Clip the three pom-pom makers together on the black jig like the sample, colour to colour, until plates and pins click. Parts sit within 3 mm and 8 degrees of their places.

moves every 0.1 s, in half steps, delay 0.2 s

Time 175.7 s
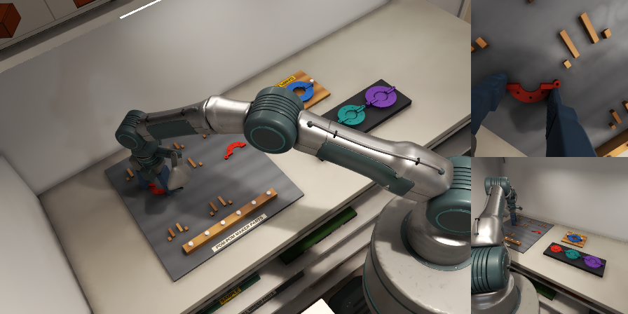C552 R422763430511599497593488466066e501669403

hold
R507492498
R509478498
R512458501
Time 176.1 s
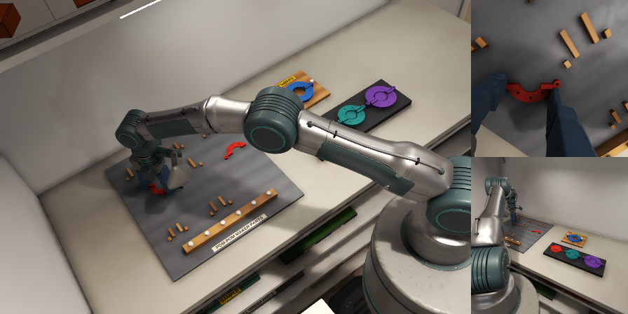C552 R422763430511599496593488466066e501669404

R524444505500498500500
R552442515502492501500
R582448526502486501500
R609462534500484500500
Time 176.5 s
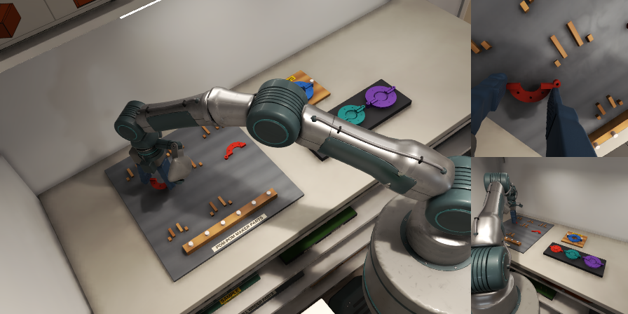C552 R426755431513599495594487467066e503664404

R624478538498482499500
R632490541500480500500
R634494541501480498500
R634496541501480498500
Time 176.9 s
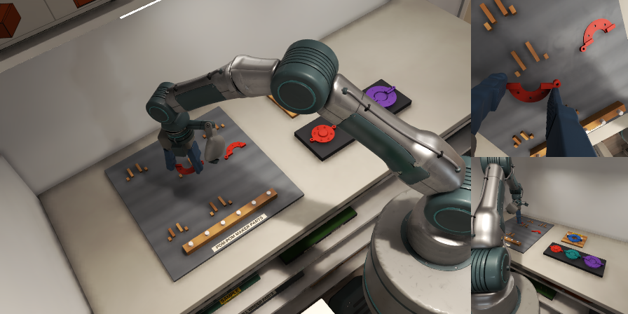C552 R448749438512599497597488479066e516643405

R631498543501480498500
R633498543501478498500
R634496541501478498500
R632496541500480500500
